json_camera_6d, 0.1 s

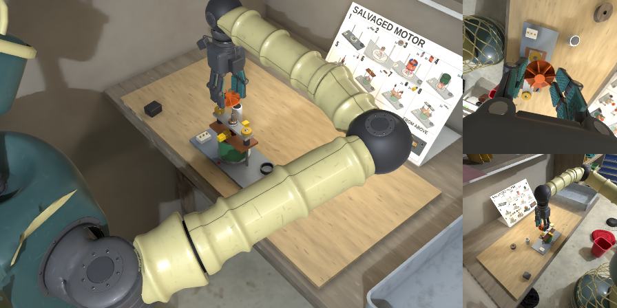R -8 -156 1391, 3 71 70, 81 -43 40, 53. Base. Camera 1068, -3 -71 -70
{"arm": {"position": [-0.008, -0.156, 1.391], "rotation": [-0.589, -0.556, 0.587, 0.808, -0.433, 0.400], "gripper": 0.053}, "base": [0.000, 0.000, 0.000]}

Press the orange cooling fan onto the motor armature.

{"arm": {"position": [-0.019, -0.148, 1.385], "rotation": [-0.616, -0.539, 0.575, 0.788, -0.445, 0.427], "gripper": 0.043}, "base": [0.000, 0.000, 0.000]}
